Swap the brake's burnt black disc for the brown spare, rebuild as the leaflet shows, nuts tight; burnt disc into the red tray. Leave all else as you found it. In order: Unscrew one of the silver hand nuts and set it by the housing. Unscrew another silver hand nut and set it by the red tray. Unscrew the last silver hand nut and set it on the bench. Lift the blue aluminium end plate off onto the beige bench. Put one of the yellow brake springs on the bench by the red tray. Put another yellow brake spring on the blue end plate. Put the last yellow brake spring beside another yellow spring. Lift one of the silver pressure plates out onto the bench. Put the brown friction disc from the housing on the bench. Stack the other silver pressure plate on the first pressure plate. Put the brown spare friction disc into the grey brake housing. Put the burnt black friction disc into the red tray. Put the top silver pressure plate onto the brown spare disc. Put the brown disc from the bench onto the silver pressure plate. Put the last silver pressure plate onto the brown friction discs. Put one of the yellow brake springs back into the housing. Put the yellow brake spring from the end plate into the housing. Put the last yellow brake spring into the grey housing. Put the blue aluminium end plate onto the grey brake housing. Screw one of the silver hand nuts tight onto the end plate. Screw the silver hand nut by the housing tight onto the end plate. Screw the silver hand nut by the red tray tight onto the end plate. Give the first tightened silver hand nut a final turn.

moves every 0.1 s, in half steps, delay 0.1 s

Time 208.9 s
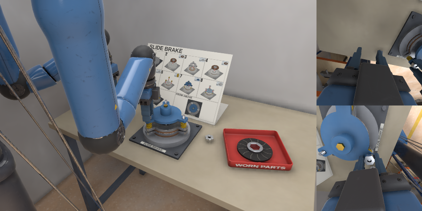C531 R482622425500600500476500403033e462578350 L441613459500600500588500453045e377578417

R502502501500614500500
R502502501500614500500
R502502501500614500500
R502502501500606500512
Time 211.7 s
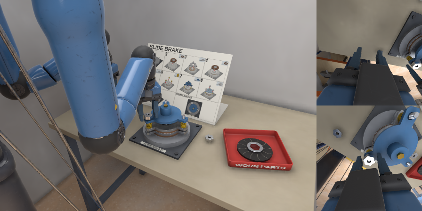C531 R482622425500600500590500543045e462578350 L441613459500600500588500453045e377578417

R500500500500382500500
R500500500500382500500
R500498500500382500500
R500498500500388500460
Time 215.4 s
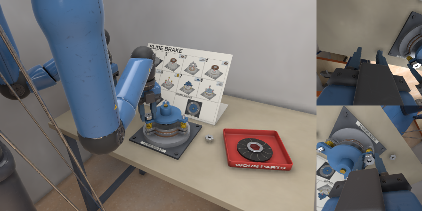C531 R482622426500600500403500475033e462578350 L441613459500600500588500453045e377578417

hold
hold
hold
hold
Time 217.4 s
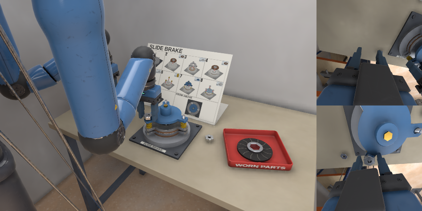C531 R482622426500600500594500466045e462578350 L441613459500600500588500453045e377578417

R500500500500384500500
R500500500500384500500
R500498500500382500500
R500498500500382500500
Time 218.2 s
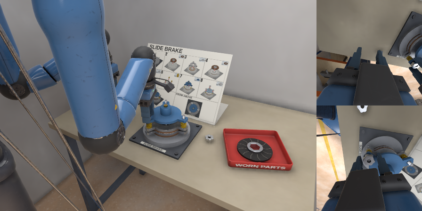C531 R482622426500600500512500599045e462578350 L441613459500600500588500453045e377578417

R500500500500436500460
R500498500500468500461
R500498500500490500500
hold
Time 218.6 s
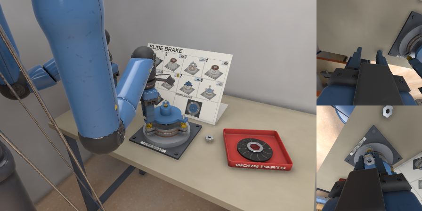C531 R482622425500600500463500593032e462578350 L441613459500600500588500453045e377578417

hold
hold
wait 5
R500496500500548500500
R500496500500596500500
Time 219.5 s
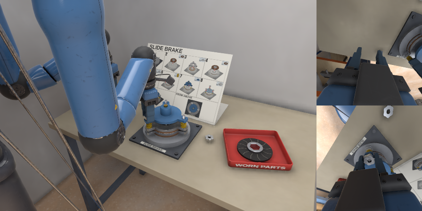C531 R482622425500600500466500594032e462578350 L441613459500600500588500453045e377578417

R500496500500610500500
R500496500500612500500
R499498502500612500500
R499496502500612500500
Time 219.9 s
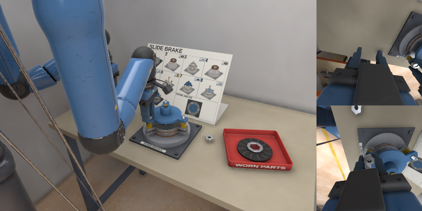C531 R482622425500600500548500588032e462578350 L441613459500600500588500453045e377578417

R499496502500612500500
R501496503500612500500
R501496503500612500500
R501496503500612500500
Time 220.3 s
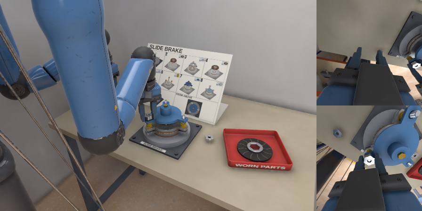C531 R482622425500600500598500522032e461578349 L441613459500600500588500453045e377578417

R501496503500614500500
R501496503500614500500
R502496504500612500500
R503496502500612500500
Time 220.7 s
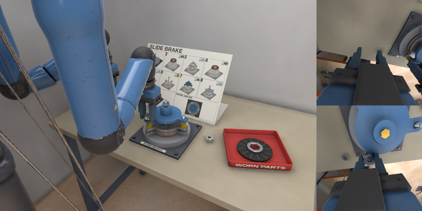C531 R482622425500600500580500440032e461578349 L441613459500600500588500453045e377578417

R503498502500612500500
R503498502500612500500
R503498502500612500500
R503498502500612500500
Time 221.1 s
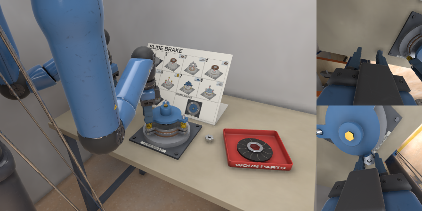C531 R482622425499600500508500400032e462578350 L441613459500600500588500453045e377578417

R504498500501614498500
R504498500501614498500
R503498499500612500500
R503498499500612500500
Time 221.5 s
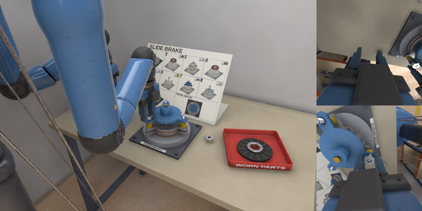C531 R482623426499600500429500429032e462578350 L441613459500600500588500453045e377578417

R503498499498612499500
R503496499498606499513
R503496499500566500500
R501496498500522500500
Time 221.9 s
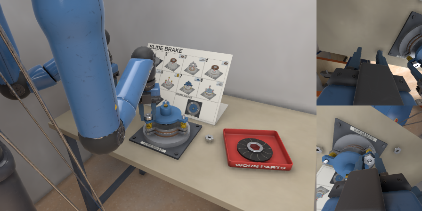C531 R482623426500600500400500494032e462578350 L441613459500600500588500453045e377578417

hold
hold
hold
R500502500500492500500
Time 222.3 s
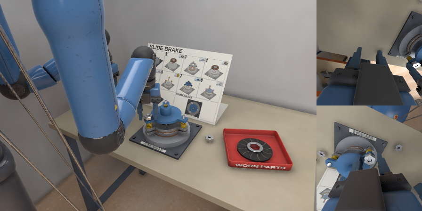C531 R482622425500600500400500504045e462578350 L441613459500600500588500453045e377578417

R500500500500450500500
R500500500500406500500
R500500500500386500500
R500500500500384500500
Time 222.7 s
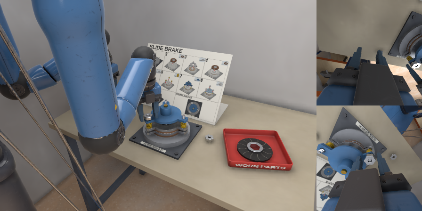C531 R482622426500600500410500457045e462578350 L441613459500600500588500453045e377578417

R500500500500382500500
R500500500500382500500
R498498499500382500500
R499498497500382500500
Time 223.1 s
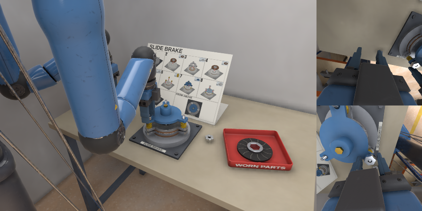C531 R482622426500600500477500403045e462578350 L441613459500600500588500453045e377578417

R501500498500382500500
R500500500500384500500
R500500500500382500500
R500500500500382500500
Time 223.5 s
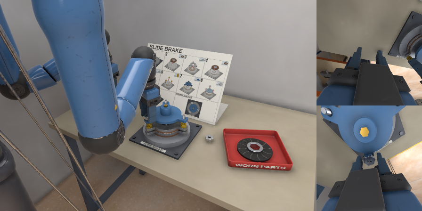C531 R482622425500600500553500415045e462578350 L441613459500600500588500453045e377578417

R500500500500384500500
R500498500500382500500
R500498500500382500500
R500500500501382498500
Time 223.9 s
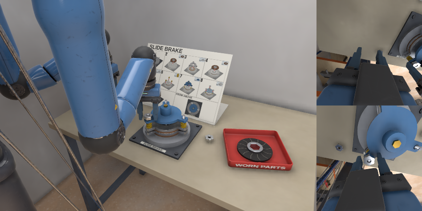C531 R482622425500600500600500500045e462578350 L441613459500600500588500453045e377578417

R500500500501384498500
R500500500500384500500
R500500500500382500500
R500500500500386500460
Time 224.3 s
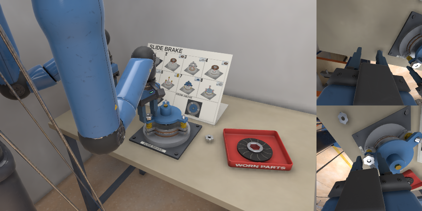C531 R482622426500600500563500578045e462578350 L441613459500600500588500453045e377578417

R500498500500410500460
R500498500500438500460
R498500499500466500500
hold
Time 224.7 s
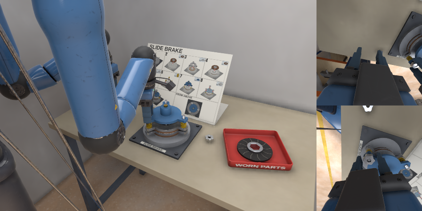C531 R482622426500600500508500600043e462578350 L441613459500600500588500453045e377578417

R500500500500498500465
hold
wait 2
R500500500500550500500
R500500500500598500500
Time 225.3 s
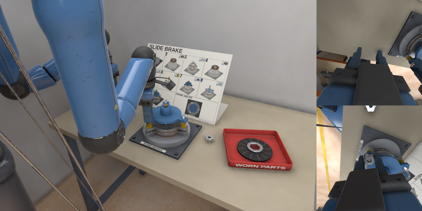C531 R482622425500600500505500600032e462578350 L441613459500600500588500453045e377578417

R500500500500612500500
R502500501500612500500
R502500501500614500500
R501500503500614500500
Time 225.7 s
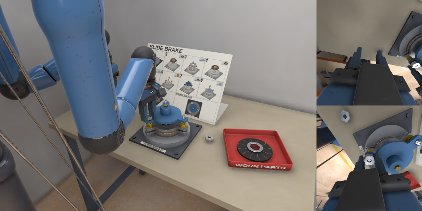C531 R482622425500600500575500566032e462578350 L441613459500600500588500453045e377578417

R501500503500614500500
R501500503500614500500
R502500501500614500500
R502500501500614500500
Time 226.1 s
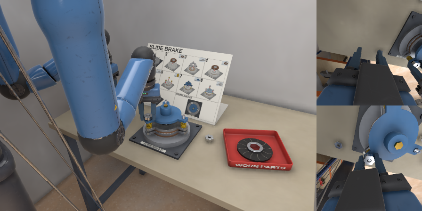C531 R482622425500600500599500485032e461578350 L441613459500600500588500453045e377578417

R502500501500616500500
R502500501500614500500
R503500502500614500500
R503500502500614500500
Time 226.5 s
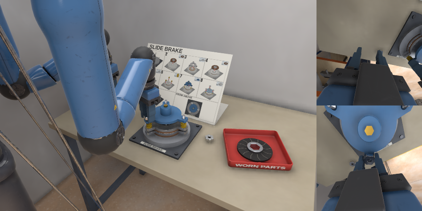C531 R482622425500600500553500415032e461578349 L441613459500600500588500453045e377578417

R503500502500614500500
R502500501500614500500
R502500501500614500500
R503500499500614500500
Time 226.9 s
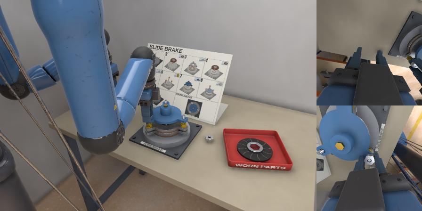C531 R482622425500600500469500405032e462578350 L441613459500600500588500453045e377578417

R503500499500614500500
R503500499500608500500
R503500499500566500500
R503500499500522500500
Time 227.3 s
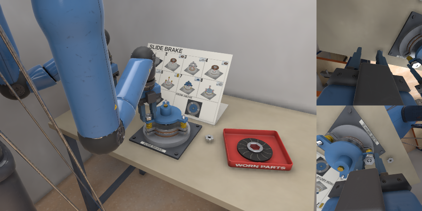C531 R482623426500600500408500460032e462578350 L441613459500600500588500453045e377578417

R503500499500504500500
hold
R503500499500500500513
hold
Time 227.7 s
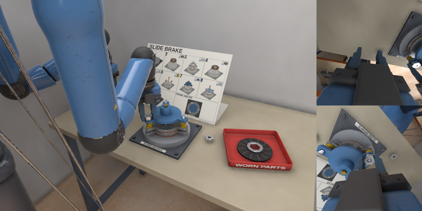C531 R482623426500600500405500470032e462578350 L441613459500600500588500453045e377578417

hold
hold
hold
hold
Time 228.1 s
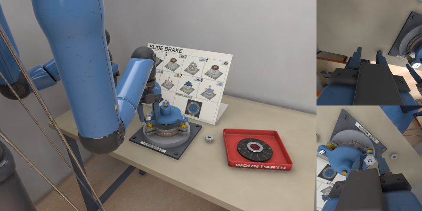C531 R483623425500600500405500470045e462578350 L442613459500600500588500453045e377578417

R498496499 L499502497
R498480499 L503518488
R500462500500496500500 L510538473
R513456501500472500500 L519552448
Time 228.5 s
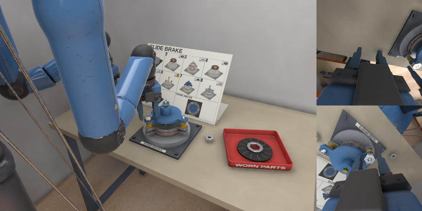C531 R482621425500600500405500470045e462578350 L442615458500600500588500453045e377578417

R529462499500446500500 L524560428
R550476496500426500500 L527562420
R569490496500414500500 L526560422
R580496496500408500500 L520552442
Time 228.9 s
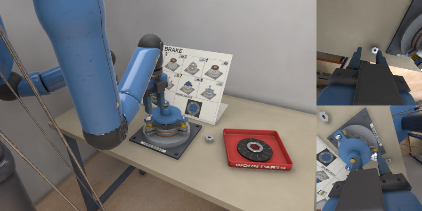C531 R491613425500600500427500431045e463578353 L447630442500600500588500453045e372578416

R586498495500404500500 L512544463
R587496493498404499500 L508530479
R586494495499406497500 L503514492
R588500496501404498500 L501504498
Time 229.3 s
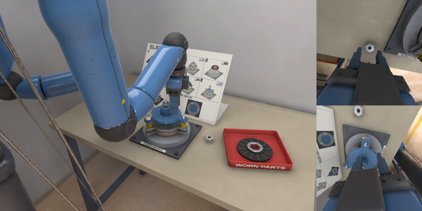C531 R509612424499600500490500400045e467578359 L450638434500600500588500453045e372578416

R590514495500402500500
R589530494499402497500 L500500500
R586550495499402497500
R579566495499406497500
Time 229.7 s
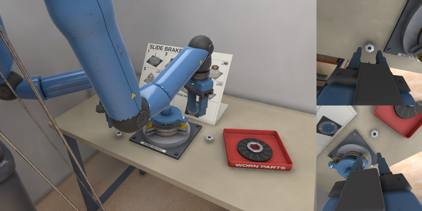C531 R529617423499600500560500420045e475576365 L450638434500600500588500453045e372578416

R557572496501418498500
R534574498501436498500
R514568500501464498500
R502554501
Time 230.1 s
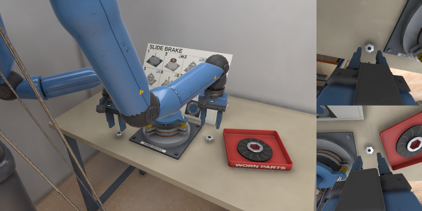C531 R540633422499600500593501464045e481574368 L450638434500600500588500453045e372578416

R497530501
R499512502498500499500
hold
hold
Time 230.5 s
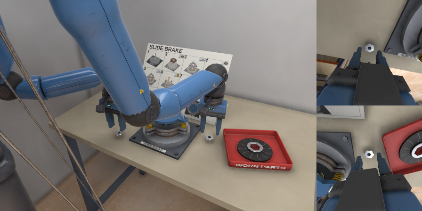C531 R540638422500600500594500466045e482574368 L450638434500600500588500453045e372578416

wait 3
R498500499
hold
hold
R500500500 L500500500
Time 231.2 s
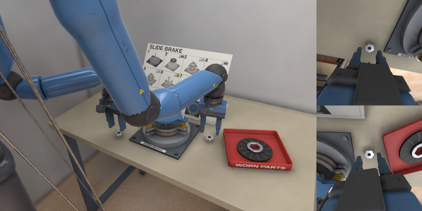C531 R540639422500600499594500466045e482574368 L450638434500600500588500453045e372578416

R498506499 L502508501
R497514498 L502516501
R497524498 L501524498
R498530499 L501530498
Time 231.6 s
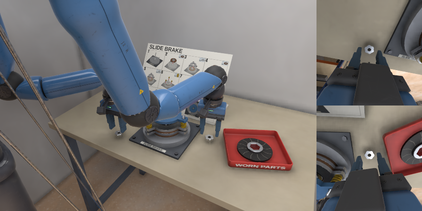C531 R540641422500600499594500466045e481574368 L450641434500600500588500453045e372578416

R500530500 L500530500
R500524500 L500524500
R500516500 L500516500
R500510500501500498460 L500508500500500500460
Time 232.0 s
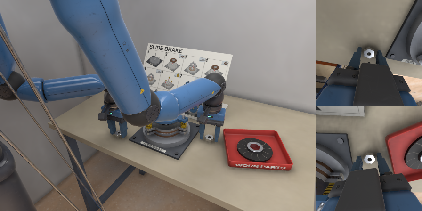C531 R539647422500600499594500466045e482574368 L450647434500600500588500453045e373578417

R500504500501500498460 L500504500500500500460
R499500497500500500460 L500502500500500500460
hold
L500498500500500500463
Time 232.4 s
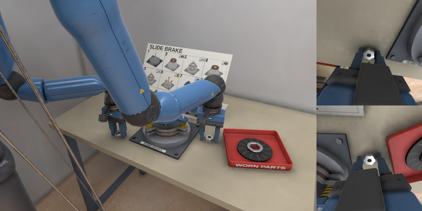C531 R540648421500600500594500466037e482574368 L450648434500600500588500453032e373578417

R500500500500500500467
R499496502 L498496499
R500480500 L498480499
R500458500500496500500 L502458501
